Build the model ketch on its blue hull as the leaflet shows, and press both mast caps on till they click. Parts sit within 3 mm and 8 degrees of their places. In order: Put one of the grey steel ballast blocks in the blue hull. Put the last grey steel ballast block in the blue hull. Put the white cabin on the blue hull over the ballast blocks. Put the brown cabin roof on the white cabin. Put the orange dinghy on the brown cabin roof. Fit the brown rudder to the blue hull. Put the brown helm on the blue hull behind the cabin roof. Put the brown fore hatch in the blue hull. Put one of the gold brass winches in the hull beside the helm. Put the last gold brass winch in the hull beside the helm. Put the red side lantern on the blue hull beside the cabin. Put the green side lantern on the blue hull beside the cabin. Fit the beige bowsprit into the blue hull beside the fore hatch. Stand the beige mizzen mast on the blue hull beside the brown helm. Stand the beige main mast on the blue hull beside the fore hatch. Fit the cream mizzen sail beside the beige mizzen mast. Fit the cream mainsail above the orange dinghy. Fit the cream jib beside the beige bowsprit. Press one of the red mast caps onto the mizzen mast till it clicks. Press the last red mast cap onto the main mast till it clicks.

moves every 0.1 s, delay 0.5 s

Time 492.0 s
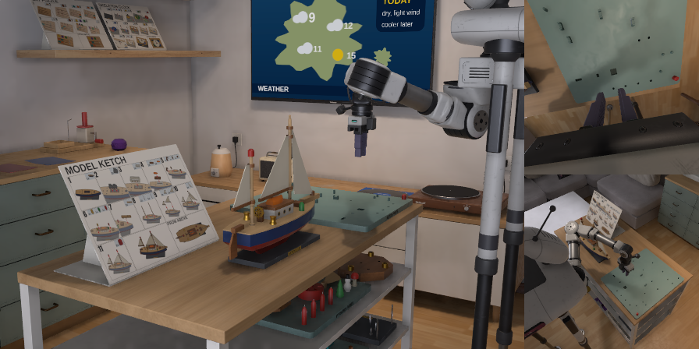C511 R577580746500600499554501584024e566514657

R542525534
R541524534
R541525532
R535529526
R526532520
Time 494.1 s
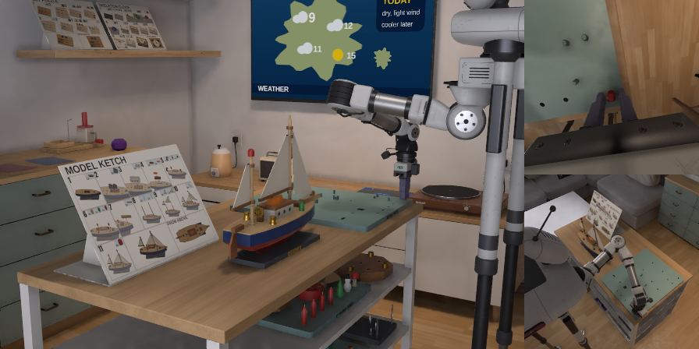C511 R622624781500600499554501584024e559530727

hold
hold
hold
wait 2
R500492500
R500482499
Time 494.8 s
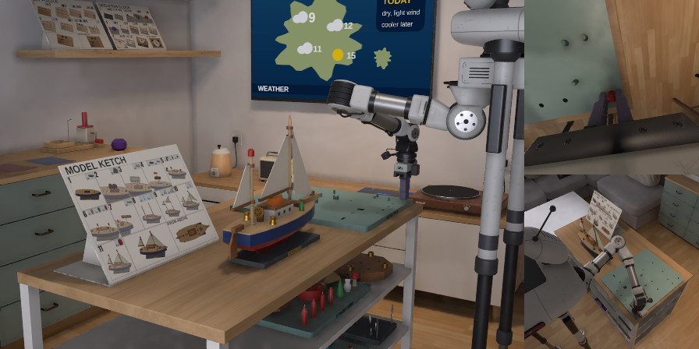C511 R622624781500600499554501584015e559530727

R498467498
R495457495
R486453486
R476456476
R468462469e493485438
R464467466e491504433
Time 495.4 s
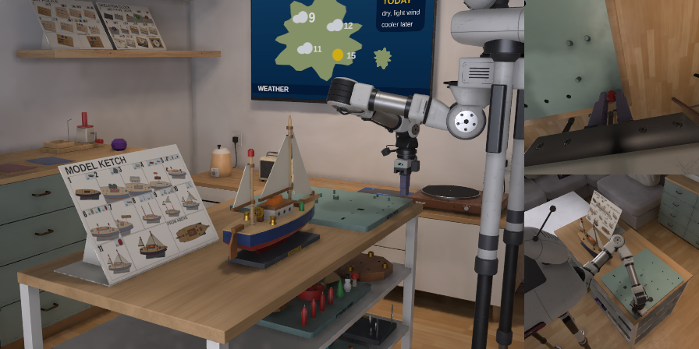C511 R622620781500600499554500584015e559528726

R463469464e494509430
R462469464500500500500
R463469463
R463469463
R463469464
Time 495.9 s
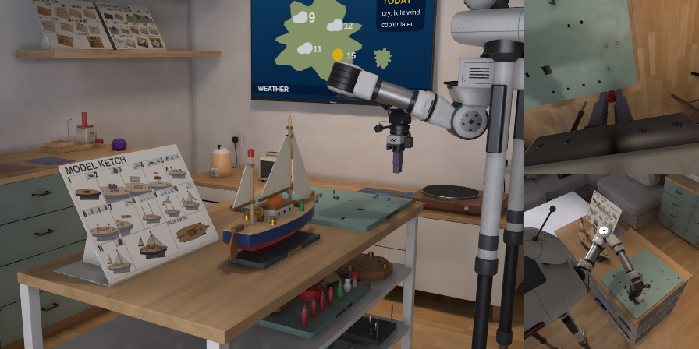C511 R613599772500600500554500584015e557516706

R463469465
R464469464
R464469464
R464469464e525497461
R464469465
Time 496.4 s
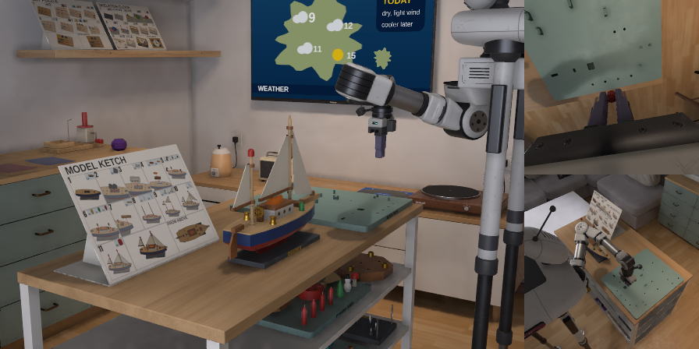C511 R593581753500600501554499584015e559517671

R464469465500500500500
R464469465
R464469464
R464469464e518492485
R464470464e518487488
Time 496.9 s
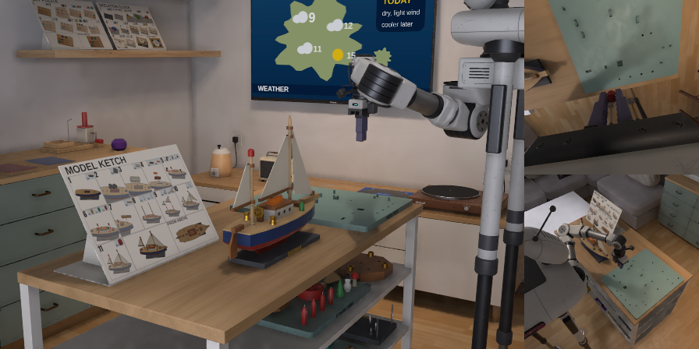C511 R574565735500600501554499584015e571517646

R464471463e522479490
R464473462e519482492
R465475460500500500500
R465478459
R465482457
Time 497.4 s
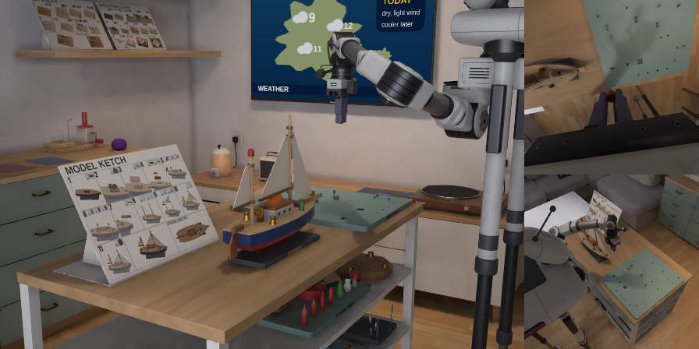C511 R555549717501600501554499584015e581516634

R466485455e509491498
R467489452e511488498
R468491451e507493499
R469495452
R474502459
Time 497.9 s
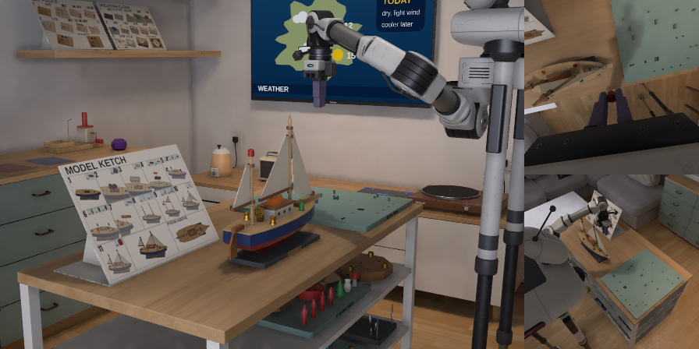C511 R537535696501600502554498584015e589510630

R480508469
R489510483
R496509494
R500505500
hold
